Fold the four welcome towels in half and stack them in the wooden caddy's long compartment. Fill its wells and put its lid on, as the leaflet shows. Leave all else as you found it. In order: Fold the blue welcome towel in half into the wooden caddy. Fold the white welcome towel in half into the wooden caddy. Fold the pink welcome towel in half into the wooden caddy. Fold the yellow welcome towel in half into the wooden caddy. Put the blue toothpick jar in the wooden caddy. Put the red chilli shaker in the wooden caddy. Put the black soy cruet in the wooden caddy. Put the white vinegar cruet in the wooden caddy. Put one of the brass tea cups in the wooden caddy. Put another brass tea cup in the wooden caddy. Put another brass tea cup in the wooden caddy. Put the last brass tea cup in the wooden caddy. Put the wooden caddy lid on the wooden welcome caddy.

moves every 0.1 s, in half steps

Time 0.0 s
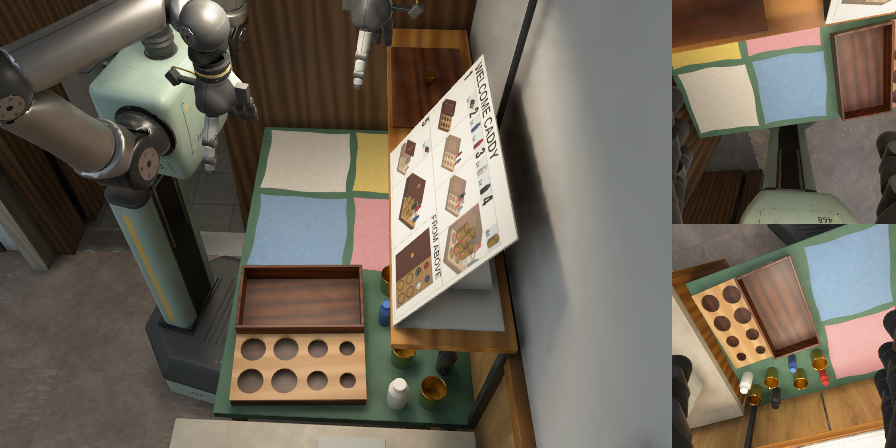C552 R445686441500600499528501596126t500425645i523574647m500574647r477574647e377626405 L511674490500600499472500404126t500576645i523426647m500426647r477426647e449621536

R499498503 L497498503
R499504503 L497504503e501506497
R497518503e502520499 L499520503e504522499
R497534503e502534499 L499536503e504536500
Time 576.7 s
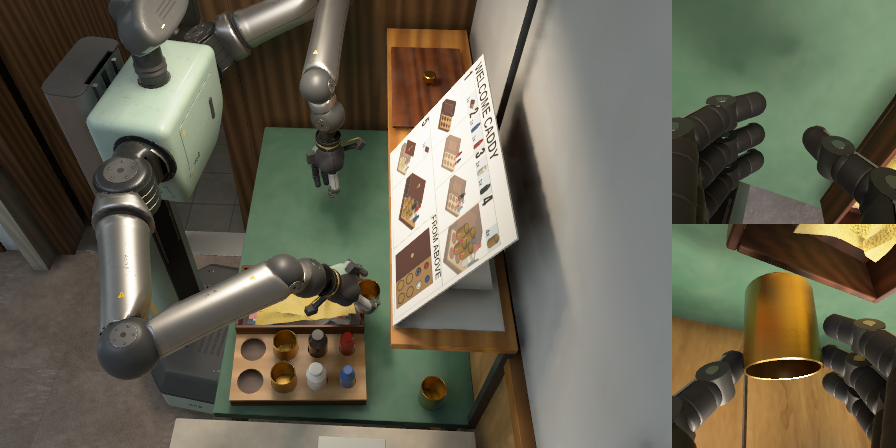C552 R509779418551578536443500582050t500465646i523535647m500532648r477535647e411715352 L491774494500600500532500405026t500522645i523479647m500479647r477479646e493679564

R454494498500482500500
R454496498497482499500
R456496495497482499500
R456496495500482500500
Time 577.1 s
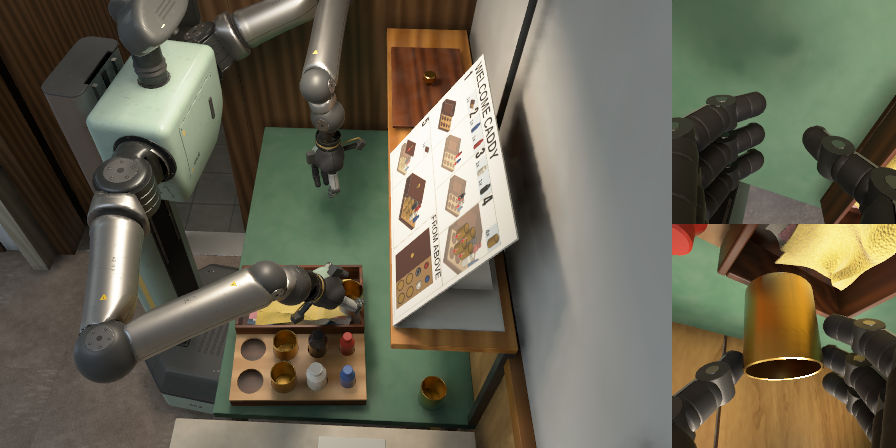C552 R500779417546578542432501573050t500465646i523535647m500532648r477535647e402715350 L491774494500600500532500405026t500522645i523479647m500479647r477479646e493679564

R456496495501482502500
R456496495500482500500
R457496493500482500500
R456498491500482500500
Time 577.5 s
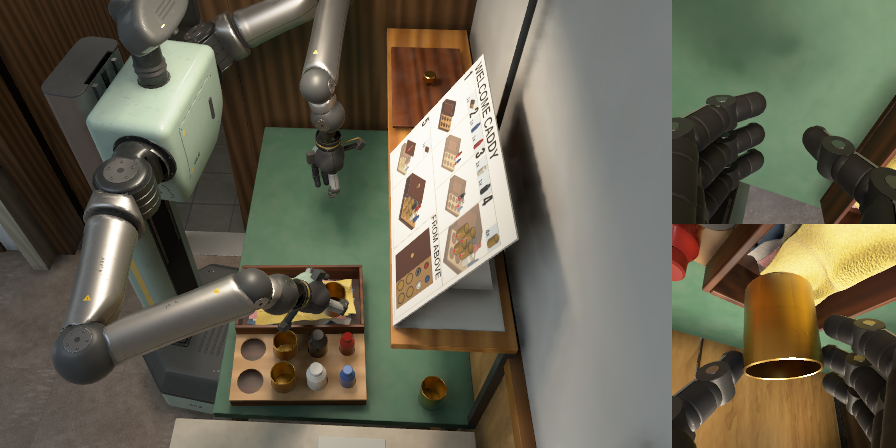C552 R490779415540578548423500564050t500465646i523535647m500532648r477535647e394714349 L491774494500600500532500405026t500522645i523479647m500479647r477479646e493679564

R458496490500484500500
R457496488500488500500
R456496486500488500500
R458496486500488500500
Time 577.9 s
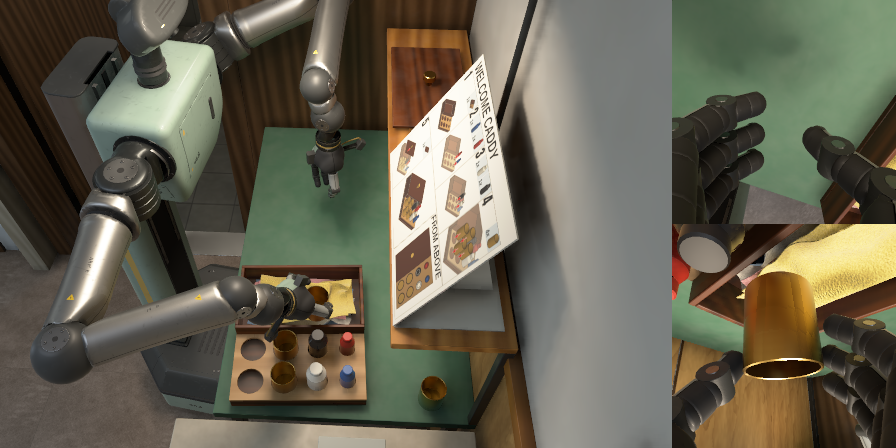C552 R481778412535578552417500556050t500465646i523535647m500532648r477535647e386714350 L491774494500600500532500405026t500522645i523479647m500479647r477479646e493679564

R460496485500488500500
R459498483500488500500
R459498483500488500500
R459496483500490500500
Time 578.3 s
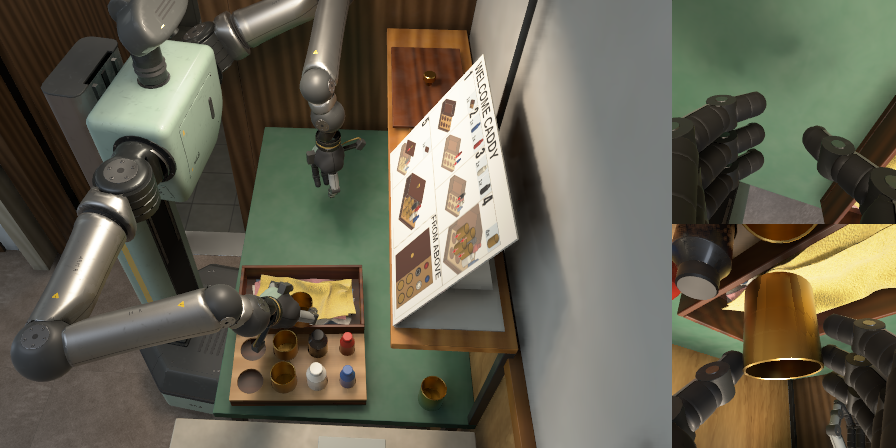C552 R472778408530578555412500548050t500465646i523535647m500532648r477535647e378714350 L491774494500600500532500405026t500522645i523479647m500479647r477479646e493679564

R459496483500492500500
R459498481498494501500
R459500481498496501500
R459498481500496500500e465504509
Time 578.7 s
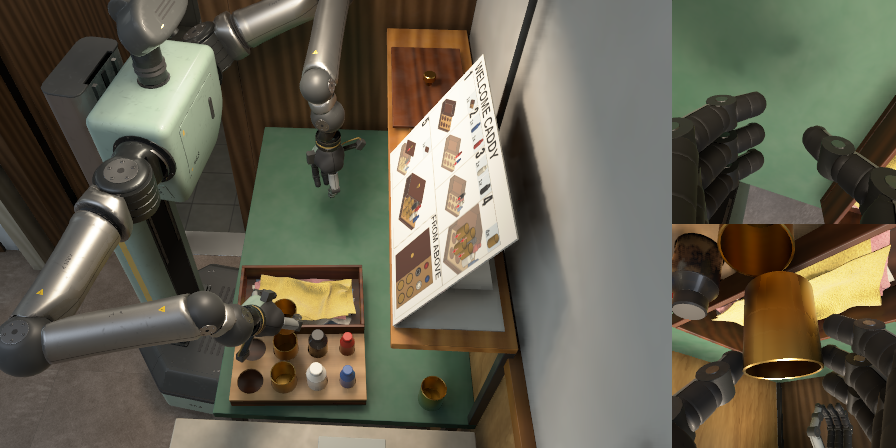C552 R463778403528578556410500544050t500465646i523535647m500532648r477535647e370713352 L491774494500600500532500405026t500522645i523479647m500479647r477479646e493679564

R458498479e464508512
R460498479500496500500
R459498483
R459500483500498500500
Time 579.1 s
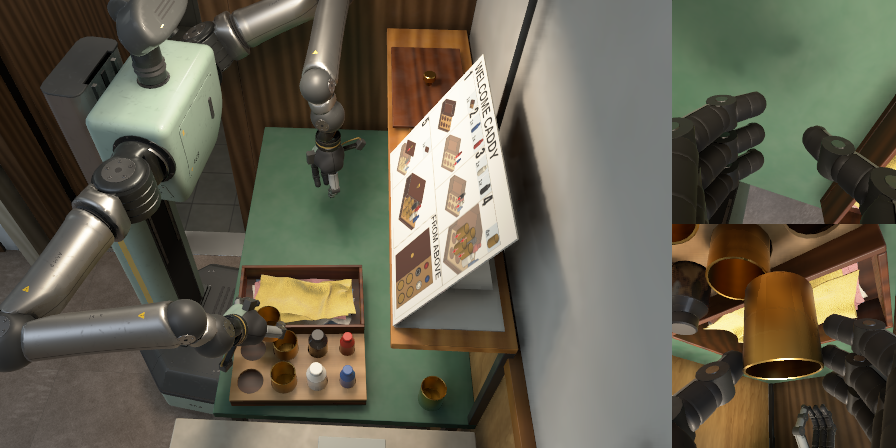C552 R455778399527578557409500542050t500465646i523535647m500532648r477535647e361714355 L491774494500600500532500405026t500522645i523479647m500479647r477479646e493679564

R458502486500498500500
R459506488
R458516490
R468524495
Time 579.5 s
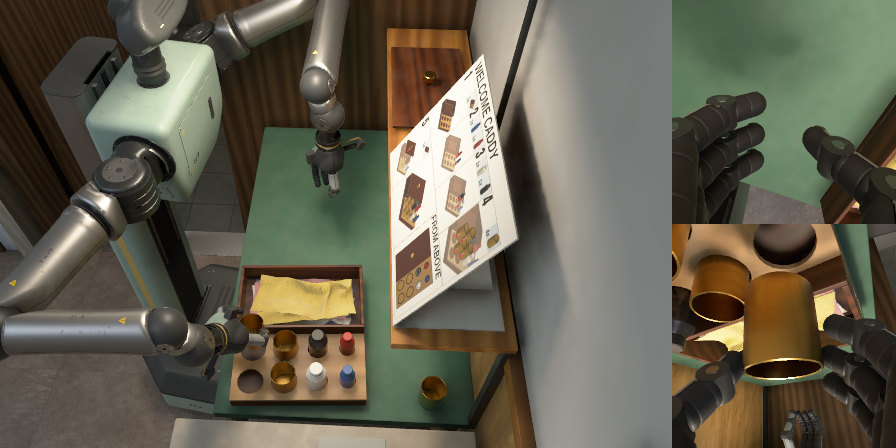C552 R446781396526578557409500542050t500465646i523535647m500532648r477535647e353714358 L491774494500600500532500405026t500522645i523479647m500479647r477479646e493679564

R482530498
R494532500
R498534501
R501530502
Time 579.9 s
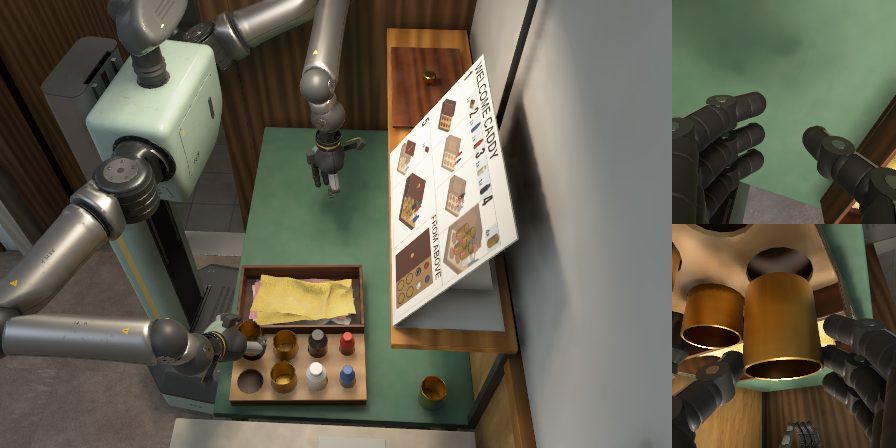C552 R445789395526578557409500541050t500465646i523535647m500532648r477535647e352713358 L491774494500600500532500405026t500522645i523479647m500479647r477479646e493679564

R499522503
R499512503
R499504503
hold
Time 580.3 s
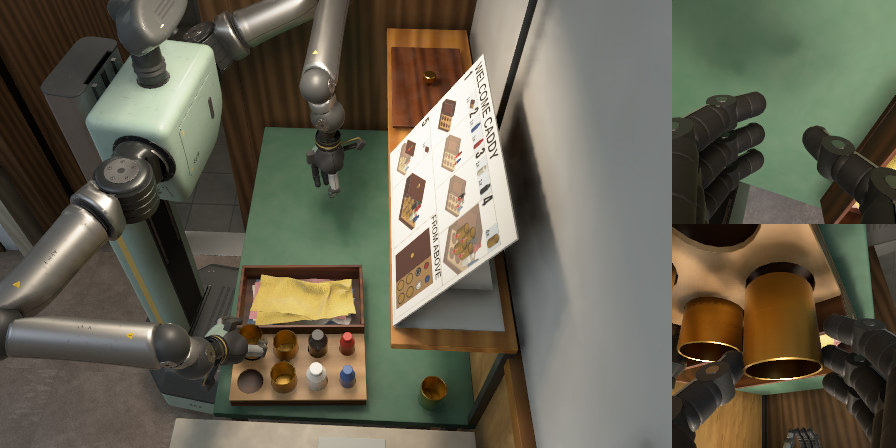C552 R445791395526578557409500541050t500465646i523535647m500532648r477535647e354713358 L491774494500600500532500405026t500522645i523479647m500479647r477479646e493679564

hold
R499498503
R497500503
R498502505
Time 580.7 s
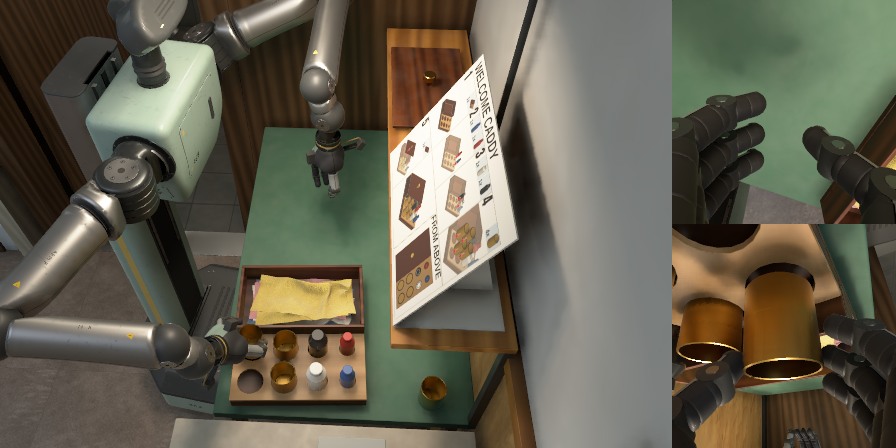C552 R445792395526578557409500541050t500465646i523535647m500532648r477535647e353713358 L491774494500600500532500405026t500522645i523479647m500479647r477479646e493679564

R498504505
R497506503
R499506503
R499506503
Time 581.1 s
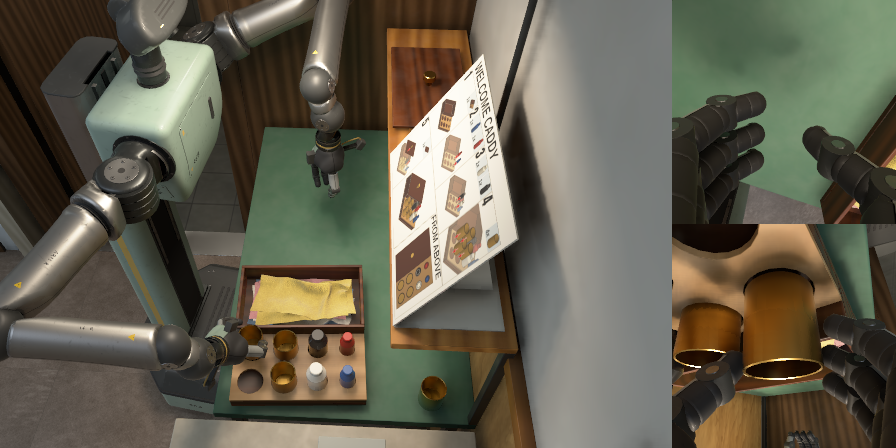C552 R445793396526578557409500541050t500465646i523535647m500532648r477535647e354713358 L491774494500600500532500405026t500522645i523479647m500479647r477479646e493679564

R498508501
R498508501
R498508501
R499506503
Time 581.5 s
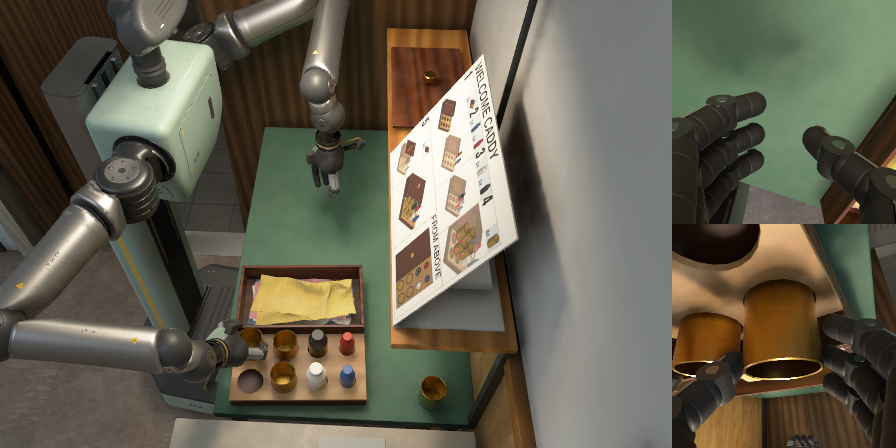C552 R445796396526578557409500541050t500465646i523535647m500532648r477535647e355713357 L491774494500600500532500405026t500522645i523479647m500479647r477479646e493679564

R499506503
R499508503e504510499
R499508503e504510499
R499506503e505500496
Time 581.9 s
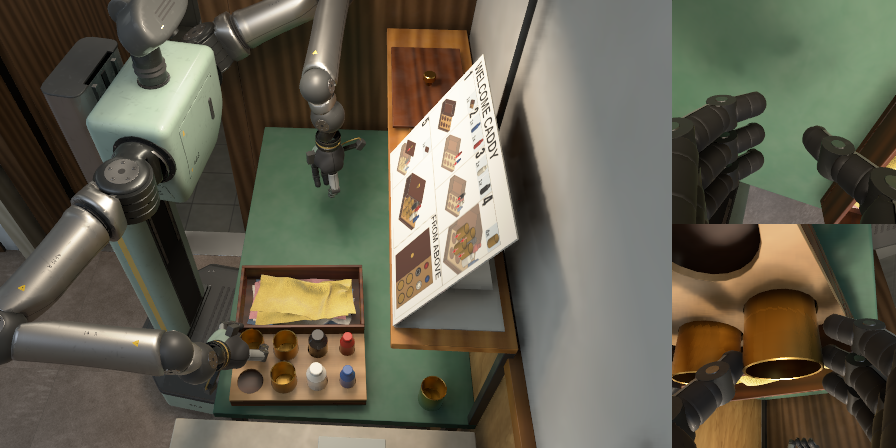C552 R445798396526578557409500541050t500465646i523535647m500532648r477535647e355714357 L491774494500600500532500405026t500522645i523479647m500479647r477479646e493679564

R497506503e506498498
R498508501
R498508501
R499496503
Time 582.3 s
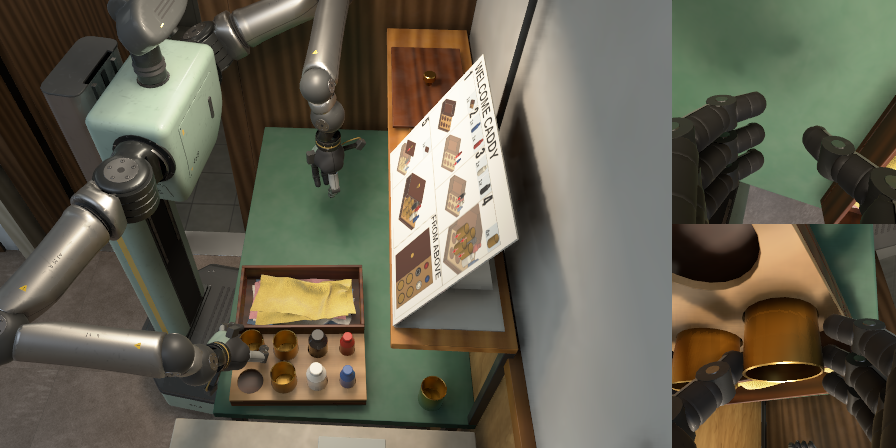C552 R445799396526578557409500541050t500465645i523535647m500533648r477535647e356714357 L491774494500600500532500405026t500522645i523479647m500479647r477479646e493679564

R499494503
hold
hold
hold
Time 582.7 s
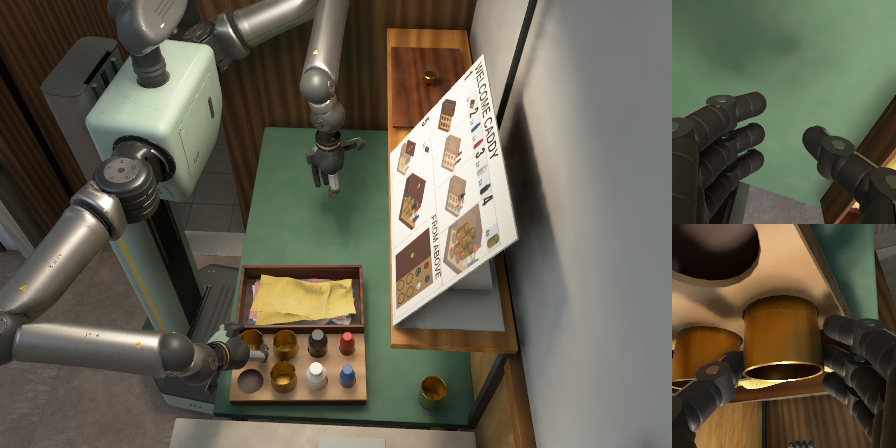C552 R445799396526578557409500541050t500465645i523535647m500533648r477535647e356714357 L491774494500600500532500405026t500522645i523479647m500479647r477479646e493679564

hold
R498498501t500495500m500505500
Rt500490500m500507500
Rt500489500m500508500
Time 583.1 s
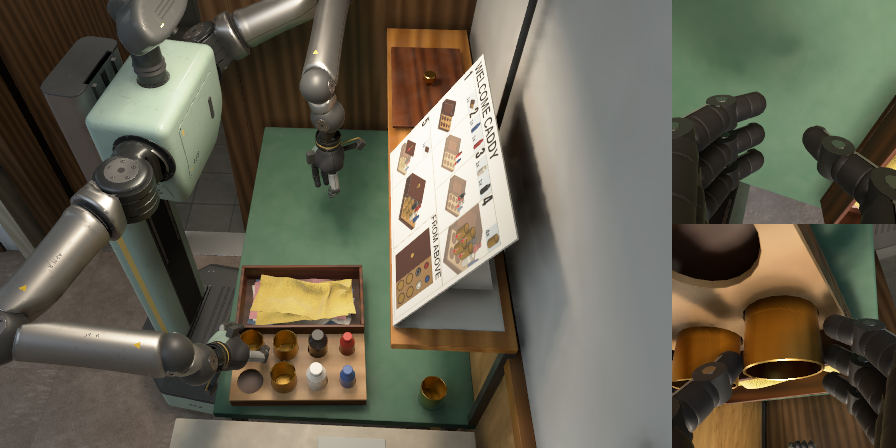C552 R445799396526578557409500541059t500460646i523535647m500537648r477535647e356714357 L491774494500600500532500405026t500522645i523479647m500479647r477479646e493679564

Rt500492500
Rt500500499m500502499
Rt500504500m500500499
Rm500499499
Rt500504500
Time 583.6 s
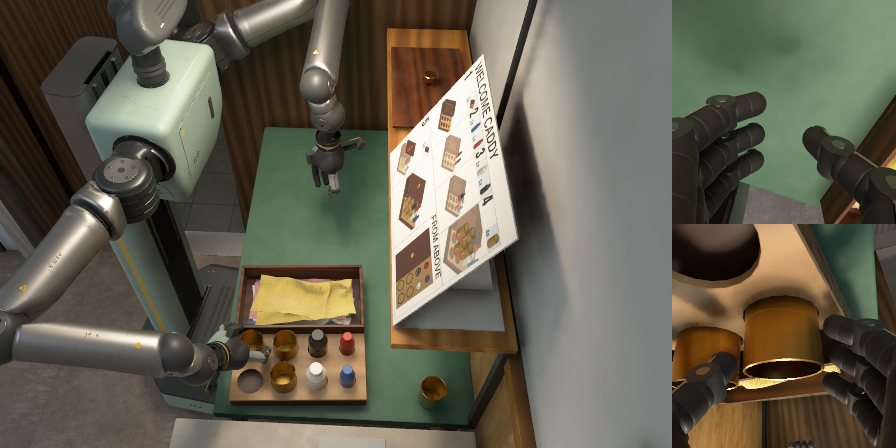C552 R445799396526578557409500541063t500459645i523535647m500540647r477535647e356714357 L491774494500600500532500405026t500522645i523479647m500479647r477479646e493679564

hold
hold
hold
R499488503t500499500i500504500r500504500
R497476503t500497500i500506500m500502500r500506500
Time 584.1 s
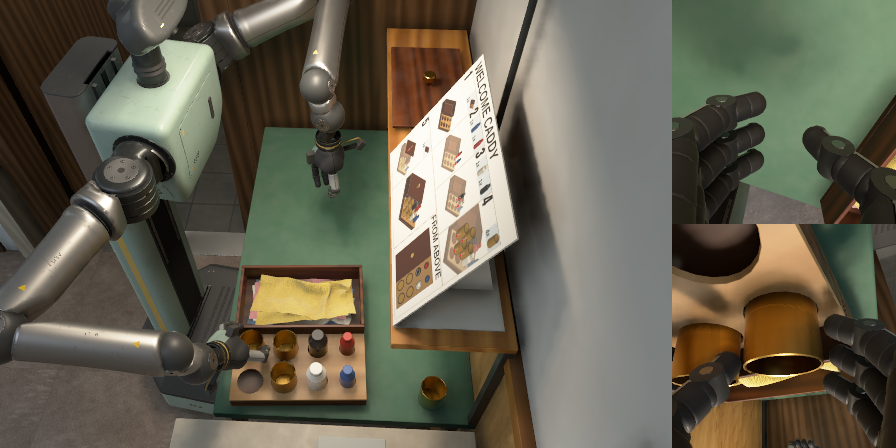C552 R445797396526578557409500541061t500460645i523536647m500539647r477536647e355714357 L491774494500600500532500405026t500522645i523479647m500479647r477479646e493679564

R497464503
R499454503
R504450500498502501500
R509448496498504501500
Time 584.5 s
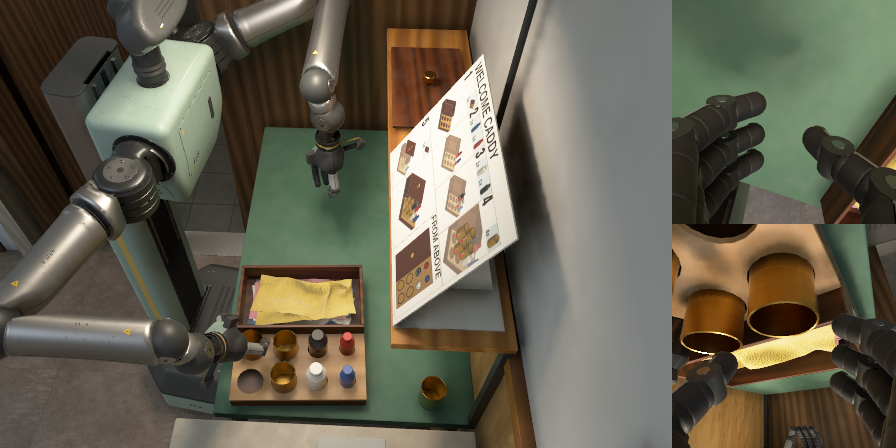C552 R446788395527579556409500543065t500458645i523540647m500541647r477540647e353713358 L491774494500600500532500405026t500522645i523479647m500479647r477479646e493679564

R526452490500506500500
R542458482500510500500
R549472482498512501500
R550484485498516501500
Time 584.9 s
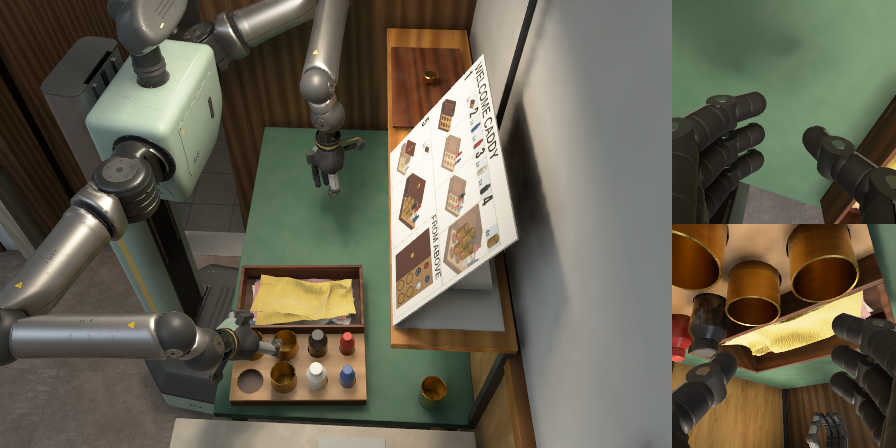C552 R455781391531579553413500550065t500458645i523541647m500541647r477541647e357713356 L491774494500600500532500405026t500522645i523479647m500479647r477479646e493679564

R551492487500518500500
R551492489500520500500
R551492489500522500500
R555494488499522498500
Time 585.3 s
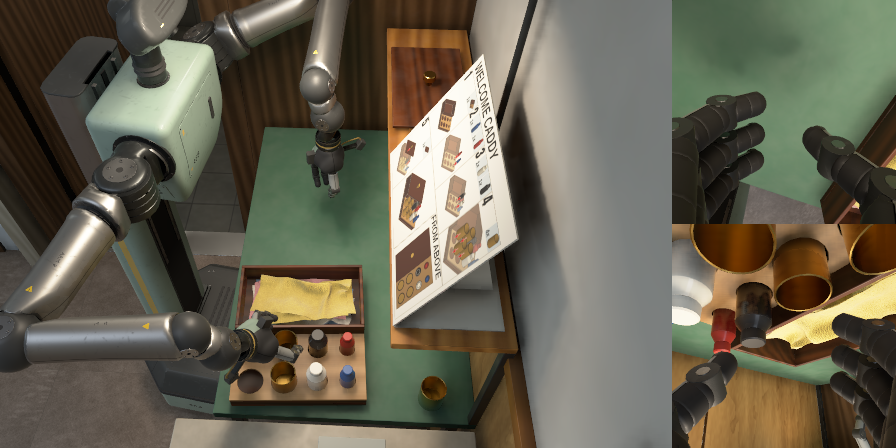C552 R467779388538579548422500563065t500458645i523541647m500541647r477541647e363713354 L491774494500600500532500405026t500522645i523479647m500479647r477479646e493679564

R557494487499520498500
R557494487500520500500
R558494489500522500500
R558496489500522500500
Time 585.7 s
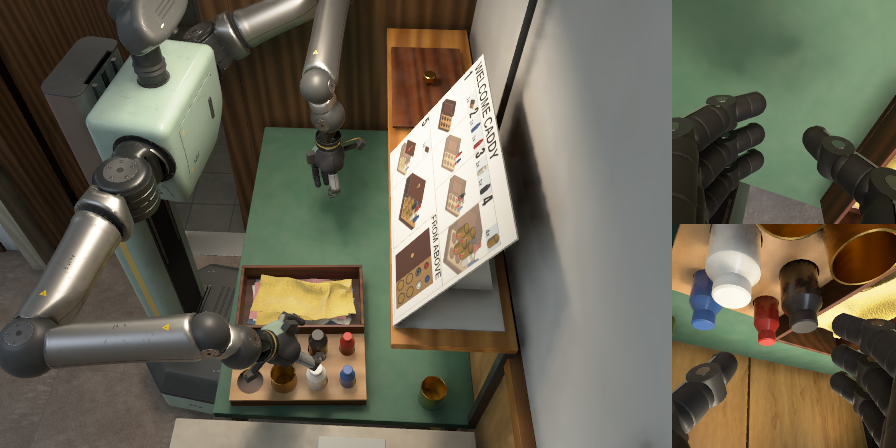C552 R480779385545579541433500574065t500458645i523541647m500541647r477541647e371713352 L491774494500600500532500405026t500522645i523479647m500479647r477479646e493679564

R559496486499520498500
R559496486499520498500
R560494488500522500500
R558494489500520500500
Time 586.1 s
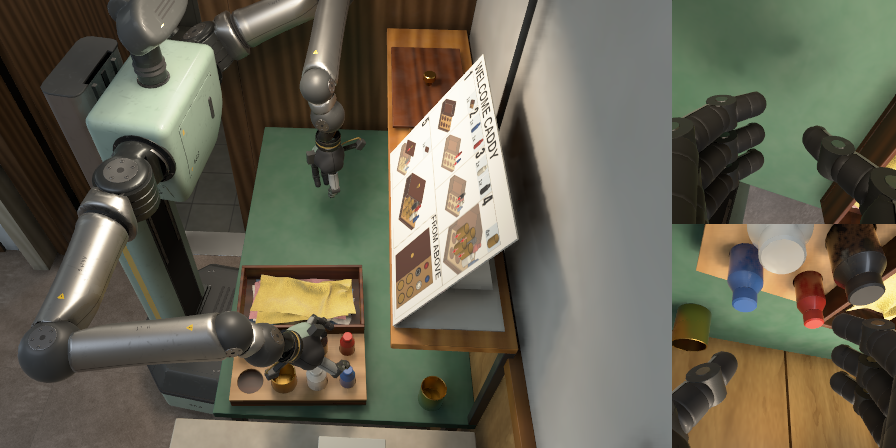C552 R494778382551579534445500584065t500458645i523541647m500541647r477541647e381714350 L491774494500600500532500405026t500522645i523479647m500479647r477479646e493679564

R556496490500520500500
R555498488500522500500
R553500488497520499500e549496499 Le501502497
R553500488497518499500
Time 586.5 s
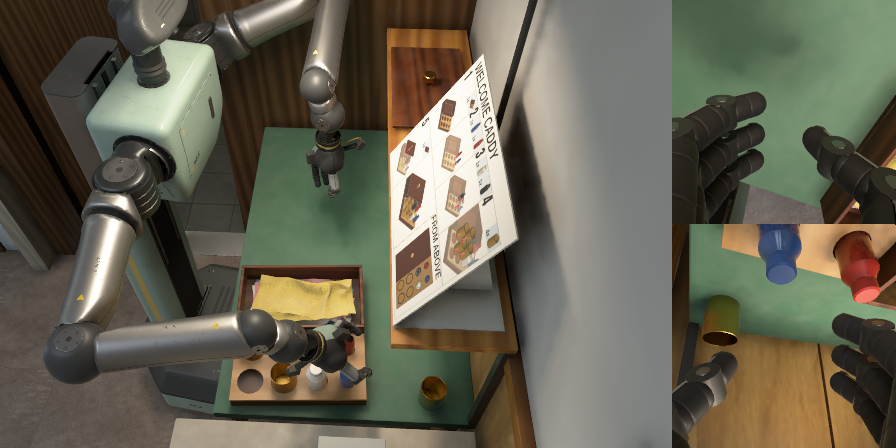C552 R507779379556579525458500591065t500458645i523541647m500541647r477541647e391714349 L491774494500600500532500405026t500522645i523479647m500479647r477479646e493679564

R555502488499516498500
R553510488500516500500
R553512488499516498500
R551516489499518498500
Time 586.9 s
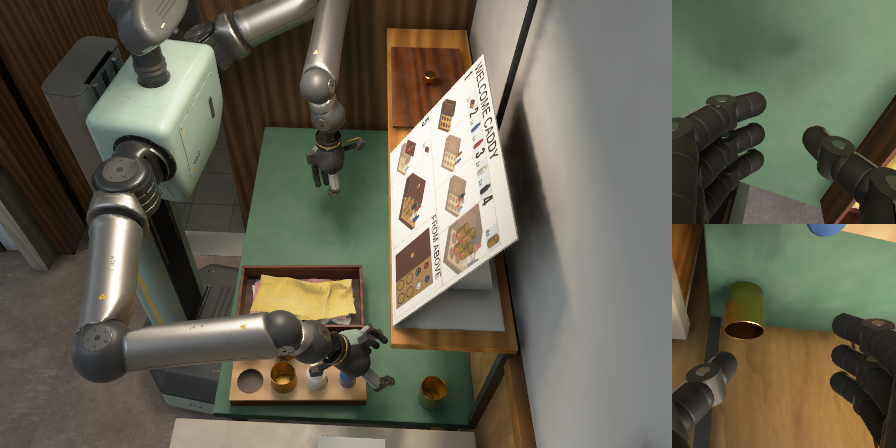C552 R519781376559579518470500595065t500458645i523541647m500541647r477541647e401714350 L491774494500600500532500405026t500522645i523479647m500479647r477479646e493679564

R551520489499518498500
R551520489499516498500
R551524489499516498500e551504511
R551526489499516498500
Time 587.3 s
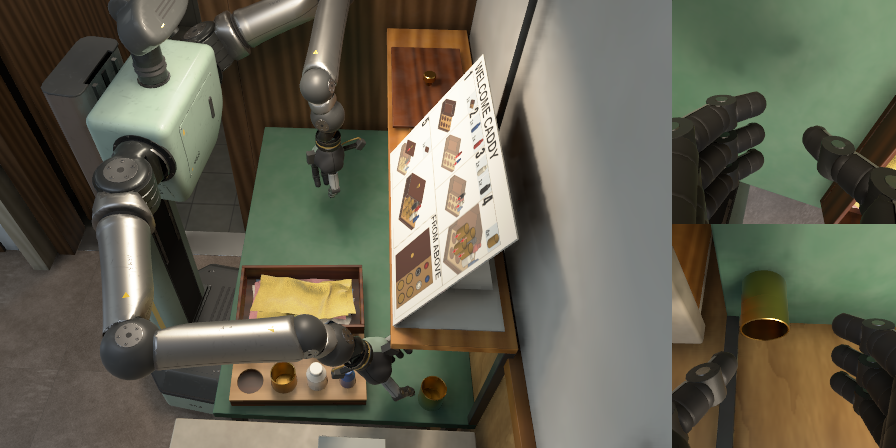C552 R531787373561578511482501598065t500458645i523541647m500541647r477541647e412715352 L491774494500600500532500405026t500522645i523479647m500479647r477479646e493679564

R547522489499516498500
R540522492500514500500
R529514493500510500500
R518510497499506498500
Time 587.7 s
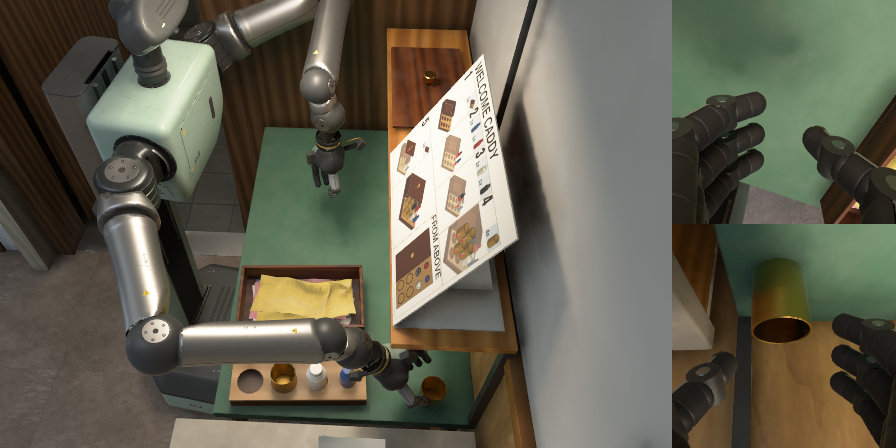C552 R539792371562578506491500600065t500458645i523541647m500541647r477541647e421717355 L491774494500600500532500405026t500522645i523479647m500479647r477479646e493679564

R508504499499504498500
hold
hold
hold
R501500502
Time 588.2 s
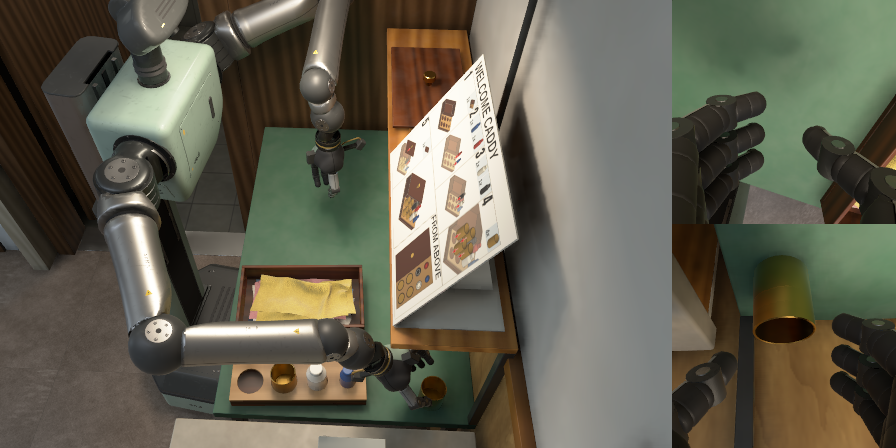C552 R540792370563578505492500600065t500458645i523541647m500541647r477541647e422718355 L491774494500600500532500405026t500522645i523479647m500479647r477479646e493679564

R503502503
R506506504
R508508504
R508512504
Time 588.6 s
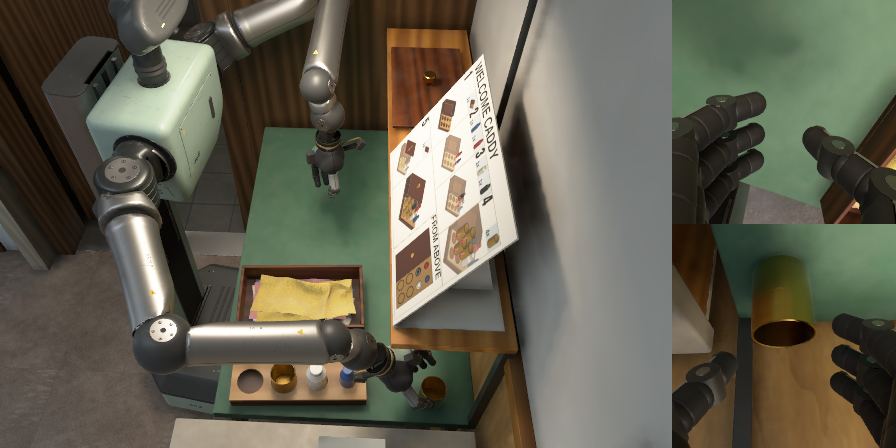C552 R541794371563578505492500600065t500458645i523541647m500541647r477541647e423718356 L491774494500600500532500405026t500522645i523479647m500479647r477479646e493679564

R510514503
R510514503
R508514504
R507516502
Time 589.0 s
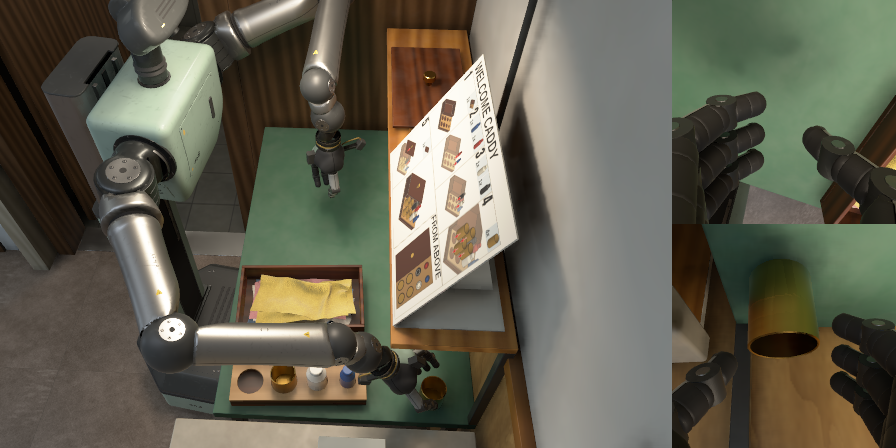C552 R544798371563578505492500600065t500458645i523541647m500541647r477541647e426720357 L491774494500600500532500405026t500522645i523479647m500479647r477479646e493679564

R506516504
R504514505
R503512503
R503508501
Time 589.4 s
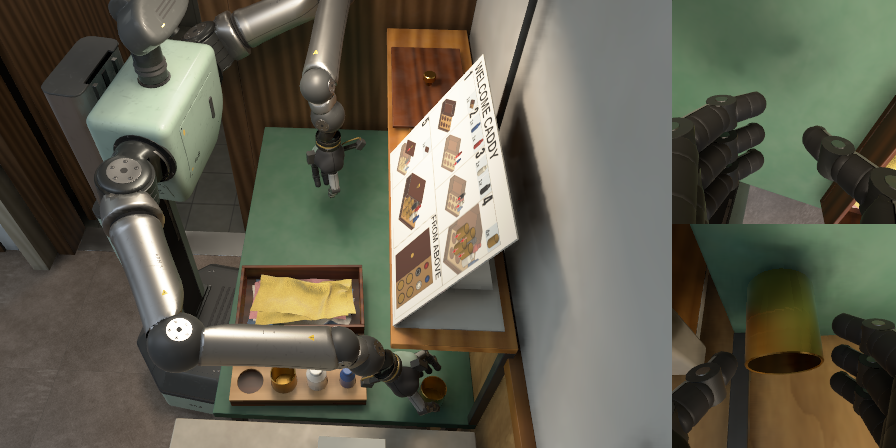C552 R545801371563578505492500600065t500458645i523541647m500541647r477541647e428722358 L491774494500600500532500405026t500522645i523479647m500479647r477479646e493679564

R501504502
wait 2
R499498503
hold
Rt500506500i500494500m500492500r500494500
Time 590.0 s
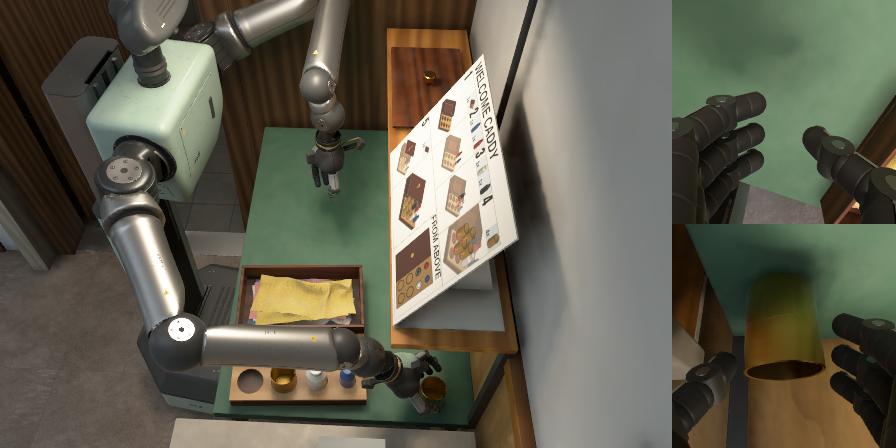C552 R545803371563578505492500600065t500458645i523541647m500541647r477541647e428722358 L491774494500600500532500405026t500522645i523479647m500479647r477479646e493679564

Rm500494501
hold
Rm500495500
Rm500494500
Rm500494500
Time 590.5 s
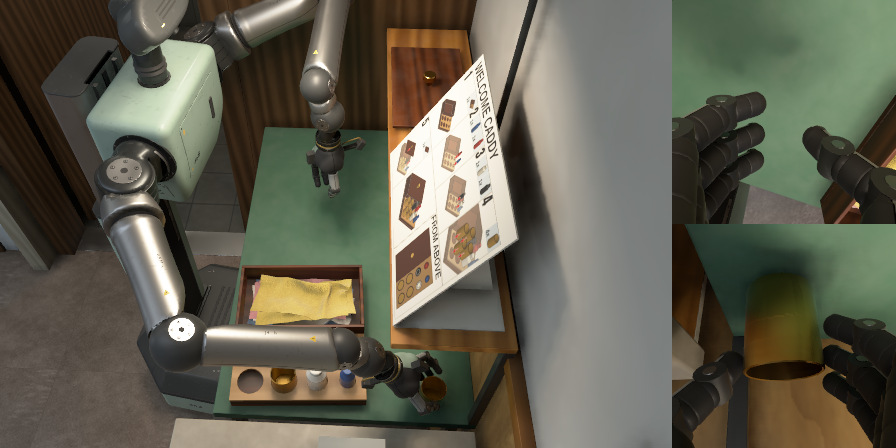C552 R545802371563578505492500600053t500463645i523535647m500533648r477535647e428722358 L491774494500600500532500405026t500522645i523479647m500479647r477479646e493679564

Rm500493500
Rt500502499
Rt500504499m500494499
Rt500505499
Rt500507499
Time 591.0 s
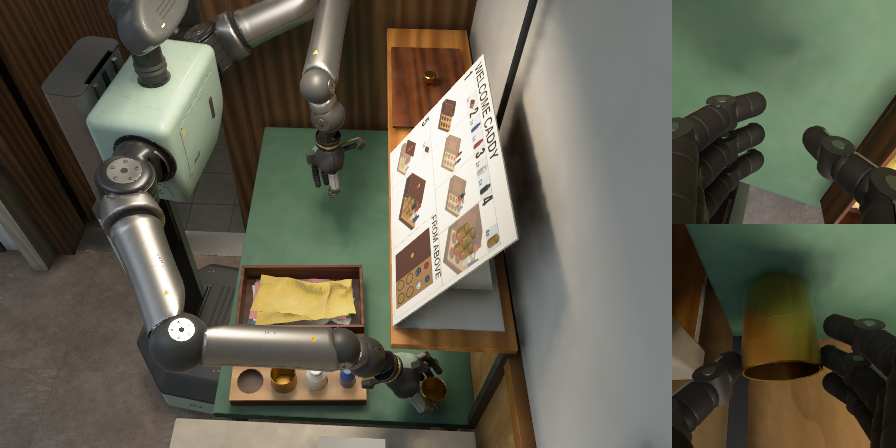C552 R545803371563578505492500600051t500463645i523535647m500532648r477535647e428722358 L491774494500600500532500405026t500522645i523479647m500479647r477479646e493679564

Rt500508499
hold
R497496503
R496490501
R494482502
R491472504502500499500
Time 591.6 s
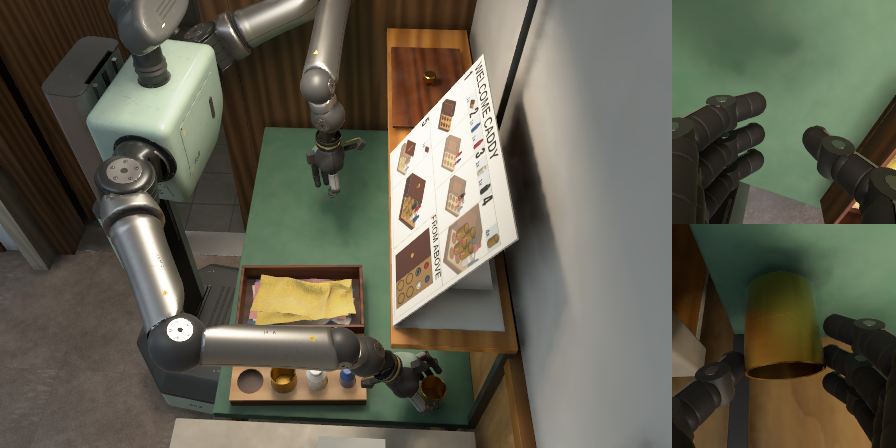C552 R545801371563578505492500600051t500465645i523535647m500533648r477535647e428722358 L491774494500600500532500405026t500522645i523479647m500479647r477479646e493679564

R486466503
R480460503
R476458505499498498500
R470460505
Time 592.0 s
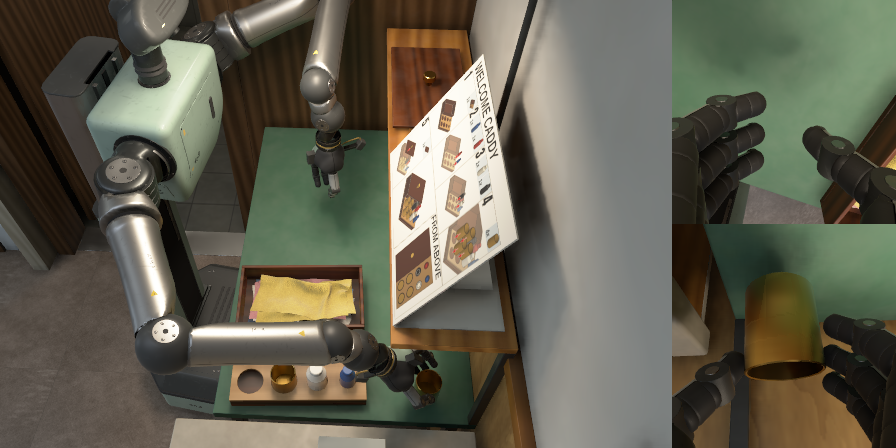C552 R541794371563577506491500600051t500465645i523535647m500533648r477535647e423719356 L491774494500600500532500405026t500522645i523479647m500479647r477479646e493679564

R467462508500496500500
R463462510502496499500e472480489
R463464510502496499500
R462466508500494500500
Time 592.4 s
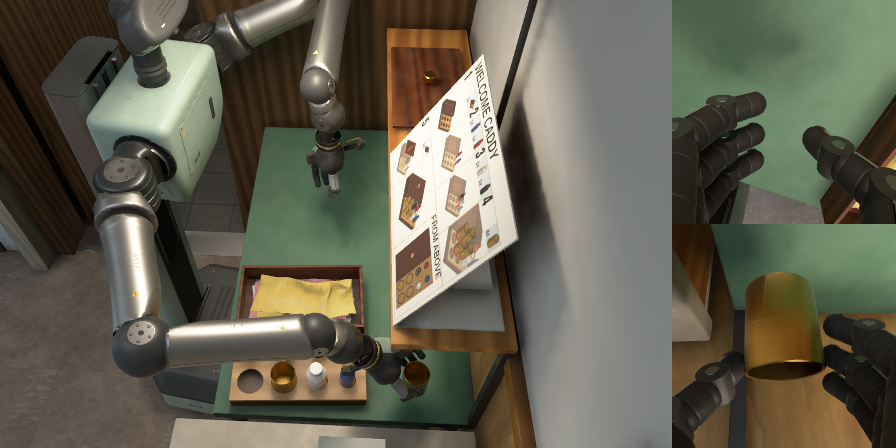C552 R534786372563577508489499599051t500465645i523535647m500533648r477535647e415715353 L491774494500600500532500405026t500522645i523479647m500479647r477479646e493679564

R462468508500492500500
R460466508500492500500
R460466508500490500500
R460468507500490500500
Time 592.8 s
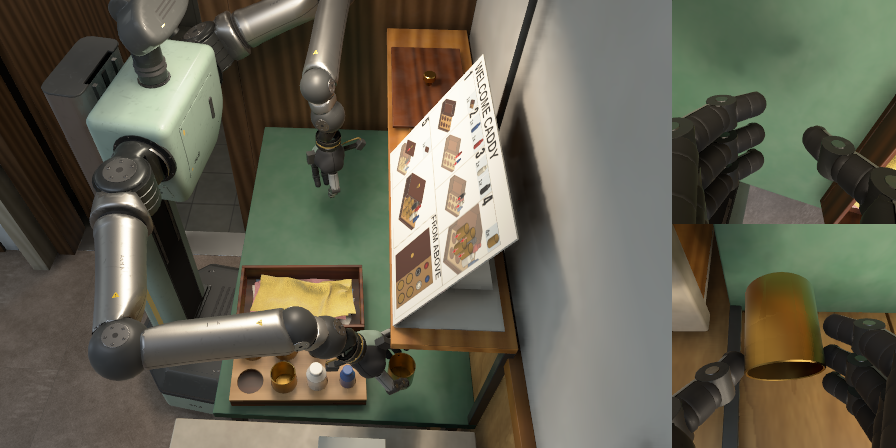C552 R526779374563577512482499598051t500465645i523535647m500534648r477535647e407714351 L491774494500600500532500405026t500522645i523479647m500479647r477479646e493679564

R458472507500490500500
R458478507500490500500
R458482507500488500500
R456486508500486500500
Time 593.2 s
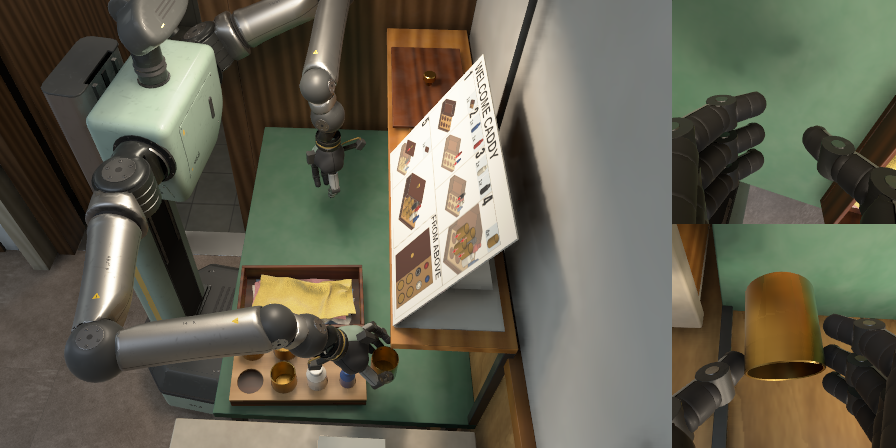C552 R517775375562577517475499597051t500465645i523535647m500534648r477535647e398713350 L491774494500600500532500405026t500522645i523479647m500479647r477479646e493679564

R455490506500486500500
R453492505500486500500
R452492508500486500500
R452492508500484500500
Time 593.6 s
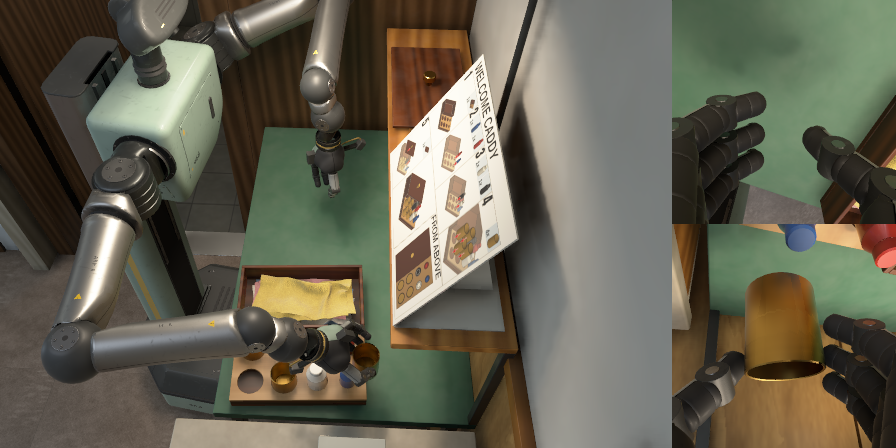C552 R507773376560577523465499594051t500465645i523535647m500534648r477535647e389713349 L491774494500600500532500405026t500522645i523479647m500479647r477479646e493679564

R453494507500484500500
R453494505500486500500
R451494506500486500500
R451496506500486500500
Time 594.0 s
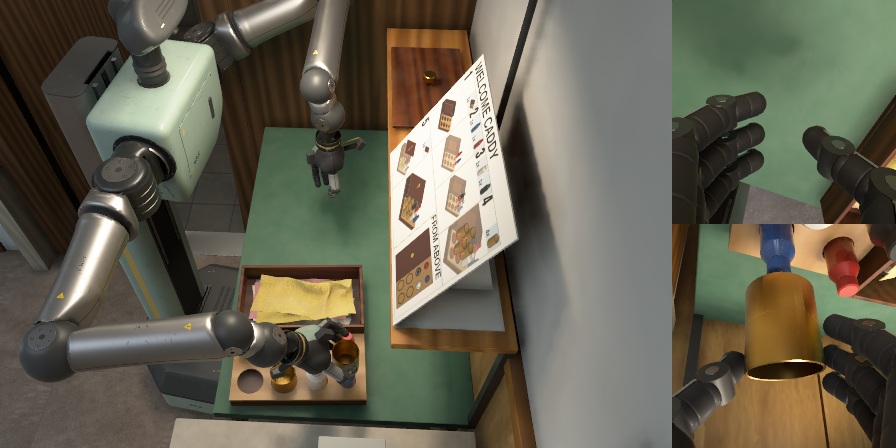C552 R497772376557577530454499589051t500465645i523535647m500534648r477535647e380713350 L491774494500600500532500405026t500522645i523479647m500479647r477479646e493679564

R451496506500484500500
R450496504500484500500
R452496503500486500500
R452496503500484500500
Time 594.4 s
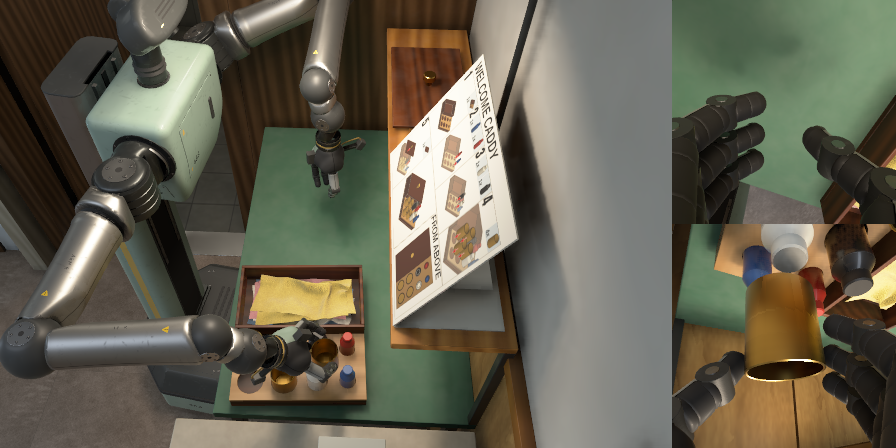C552 R486772377553577536445499583051t500465645i523535647m500534648r477535647e372713352 L491774494500600500532500405026t500522645i523479647m500479647r477479646e493679564

R453498505499484498500
R452500503500484500500e476508509
R451500501500484500500
R453500501500482500500
